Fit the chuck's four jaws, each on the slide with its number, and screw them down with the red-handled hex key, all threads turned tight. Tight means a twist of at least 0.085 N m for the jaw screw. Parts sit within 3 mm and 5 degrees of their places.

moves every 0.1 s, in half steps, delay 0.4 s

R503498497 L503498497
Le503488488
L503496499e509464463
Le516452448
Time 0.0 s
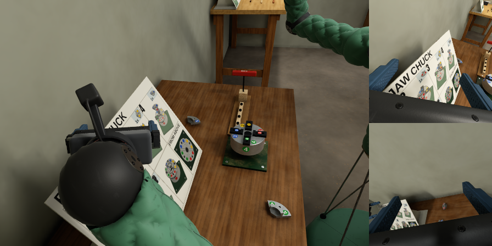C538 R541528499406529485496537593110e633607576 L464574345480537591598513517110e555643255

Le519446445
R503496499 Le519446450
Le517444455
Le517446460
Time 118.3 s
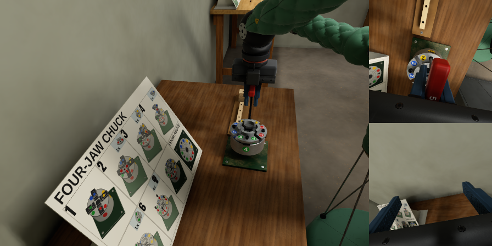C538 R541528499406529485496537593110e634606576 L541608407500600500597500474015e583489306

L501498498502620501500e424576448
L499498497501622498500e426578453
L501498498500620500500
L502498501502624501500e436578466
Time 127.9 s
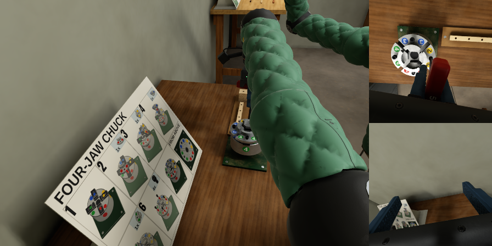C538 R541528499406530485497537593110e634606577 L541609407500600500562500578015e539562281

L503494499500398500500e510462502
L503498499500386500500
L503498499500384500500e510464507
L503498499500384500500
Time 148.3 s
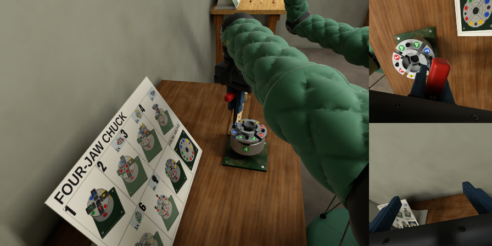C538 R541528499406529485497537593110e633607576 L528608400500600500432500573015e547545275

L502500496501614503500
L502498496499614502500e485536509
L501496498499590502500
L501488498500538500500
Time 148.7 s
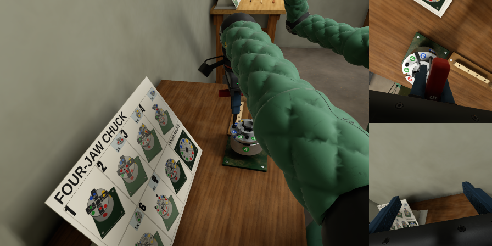C538 R541528499406529485497537593110e633607576 L528608400501600500509500600015e544554274

L503482499502480501500
L503486499502426501500e507472505
L504494500500396500500e508464508
L503496499500386500500
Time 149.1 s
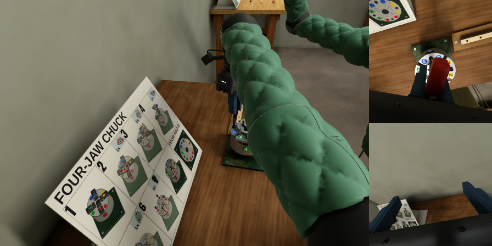C538 R541528499406530485497537593110e633607576 L528608400501600500571500570015e541561275

L503498499500384500500e509466508
L501498498500384500500
L502496501500384500500e511462511
L502496501500386500500e511462511
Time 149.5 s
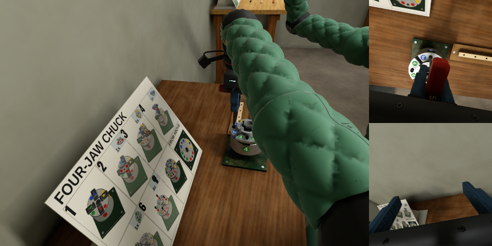C538 R541528499406529485497537593110e634607576 L529606400500600500512500599015e544554274

L501496498500384500500e514456513
L501498498500384500500
L501498498500384500500e513460514
L501498498500384500500e517454516
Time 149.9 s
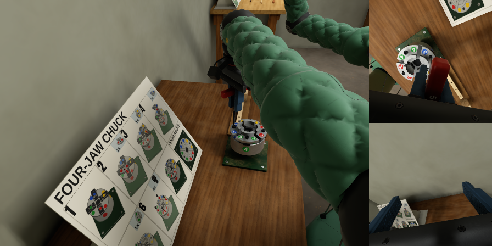C538 R541528499406529485497537593110e633607576 L528606400500600500434500575015e547545275

L501496498502382501500
L501496498502384501500e518456519
L502496496500384500500
L502496496500384500500e522450525
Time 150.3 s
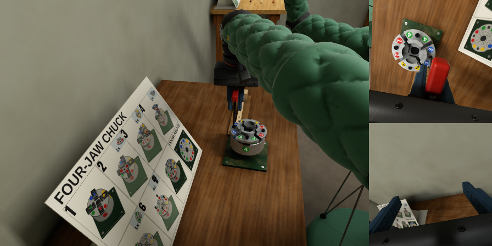C538 R541528499406530485497537593110e633607576 L528607400500600500401500510015e550538276

L501498498500380500500e527446529
L501496498502380501500e528446532
L502496496502380501500e530446532
L502498494500376500500
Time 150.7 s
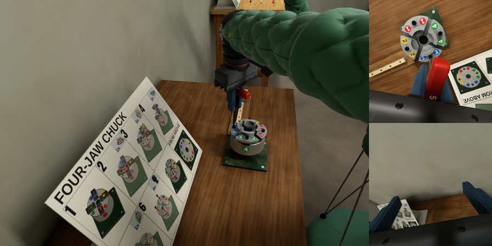C538 R541528499406530485497537593110e633607576 L528607400500600500436500423015e557524280

L502498496500378500500e533444545
L502496496500378500500e539438551
L503496497502382501500
L503496497502414501500e526460541
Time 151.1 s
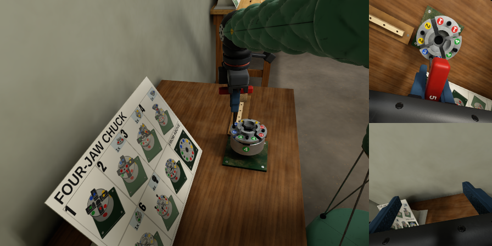C538 R541528499406529485497537593110e633607576 L528607400499600500507500400015e563514284

L502496496500460500500
hold
hold
L503500499502462501500
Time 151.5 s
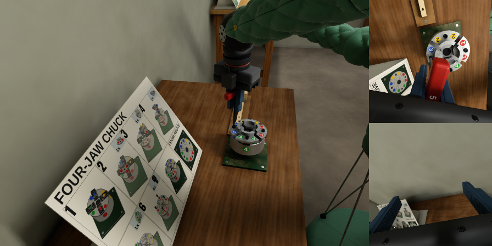C538 R541528499406529485497537593110e633607576 L528607400500600500584500445015e574499293

L505500498502428501500e524468545
L505498498500442500500
L504498500
L501502498
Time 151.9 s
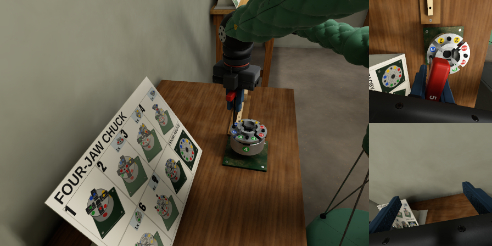C538 R541528499406530485497537593110e633607576 L528607399500600500587500451015e575498294

L500504496
L500504496
L502506496
hold
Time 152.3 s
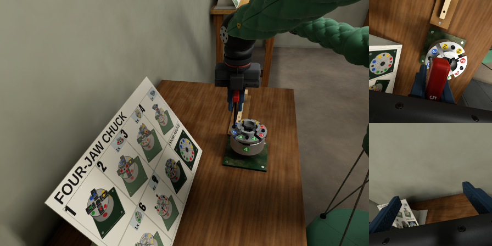C538 R541528499406529485497537593110e633607576 L528607400500600500598500482015e579492299

hold
hold
hold
L502502496
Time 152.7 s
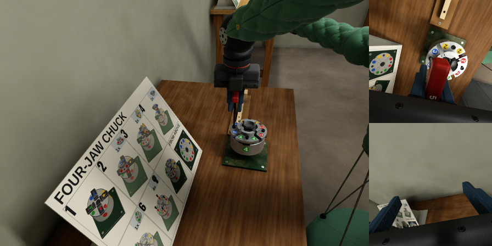C538 R541528499406529485496537593110e633607576 L528607400500600501598500482015e579493299

L502496496
hold
hold
hold
hold
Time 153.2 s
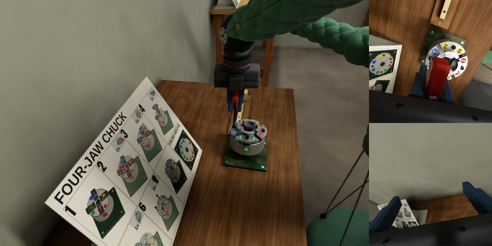C538 R541528499406530485497537593110e633607576 L528607400500600501598500482015e579493299

L503494499
L501492498
L502496496
hold
